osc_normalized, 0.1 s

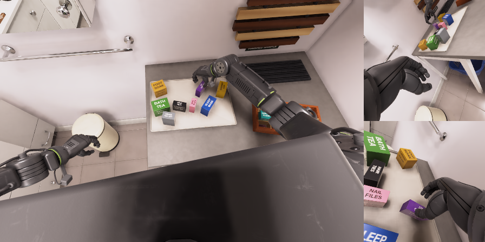R 567 -197 97, -1 -1 -100, 80 60 -1, 35, tips 12 16 104, 20 63 105, 6 63 105, -8 34 56, -18 33 50. L 323 284 140, 8 -6 -99, -78 61 -10, 12, tips 13 -26 105, 20 -52 105, 6 -51 105, -9 -34 56, -18 -33 50. Base. Head -12 66. Camera 111 -11 729, 40 -8 -91, -20 -98 0

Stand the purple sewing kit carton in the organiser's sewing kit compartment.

[0.003, -0.011, -0.031, 0.003, 0.002, 0.020, 0.12, 0.000, 0.000, 0.000, 0.000, 0.000, 0.000, 0.000, 0.000, 0.000, 0.000, 0.000, 0.000, 0.000, 0.000, 0.000, 0.000, 0.000, 0.000, 0.000, 0.000, 0.000, 0.70, 0.000, 0.000, 0.000, 0.000, 0.000, 0.000, 0.000, 0.000, 0.000, 0.000, 0.000, 0.000, 0.000, 0.000, 0.000, 0.000, 0.000, 0.000, 0.000, 0.000]
